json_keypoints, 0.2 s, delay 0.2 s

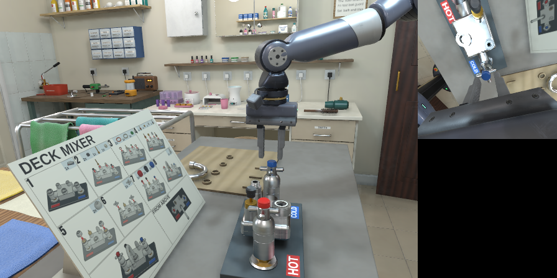R 568 234 167, 1 1 -100, 100 3 1, 32. Base. Camera 446 941 416, 35 -89 -28, -93 -35 -4
{"arm": {"points": [566.8, 232.8, 287.3, 541.4, 233.5, 167.1, 593.7, 235.2, 167.4]}, "base": [0.0, 0.0, 0.000]}

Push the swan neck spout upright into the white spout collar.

{"arm": {"points": [640.0, 180.0, 291.0, 626.9, 213.5, 173.6, 675.0, 193.0, 174.0]}, "base": [0.0, 0.2, 0.000]}
